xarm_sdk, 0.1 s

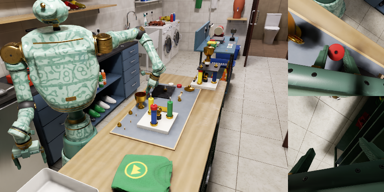R 374 -235 806, 0 0 -100, 0 100 0, 110. L 56 500 922, -18 -39 -90, -91 41 0, 36. Base. Camera 1295 78 1581, -84 27 -46, 32 95 -3
right.set_servo_cartesian([373.8, -234.5, 806.3, -180.0, 0.0, 180.0])
right.set_gripper_position(850)
left.set_servo_cartesian([55.6, 500.0, 921.7, 180.0, -25.4, -114.2])
left.set_gripper_position(277)
base.move(0.0, 0.0, 0.0)

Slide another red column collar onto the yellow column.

right.set_servo_cartesian([374.0, -234.7, 806.2, -180.0, 0.0, 180.0])
left.set_servo_cartesian([72.9, 495.7, 974.4, 179.6, -25.8, -119.5])
left.set_gripper_position(195)
